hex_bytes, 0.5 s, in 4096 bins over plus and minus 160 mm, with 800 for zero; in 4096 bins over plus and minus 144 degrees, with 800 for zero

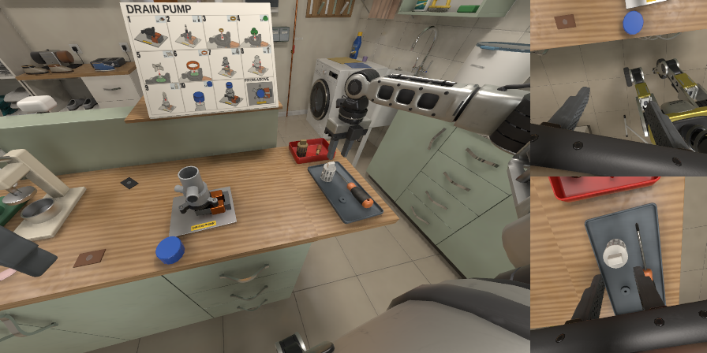R 235 345 464, 0 100 -1, 96 0 27, 41. L -272 184 73, 0 100 0, 99 0 -13, 77. Base. Head -20 44. Camera 469, 0 69 72, 100 0 0

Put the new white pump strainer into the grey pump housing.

8597CF83B8007FF80BA0C8008008008008008004CF800800800800800
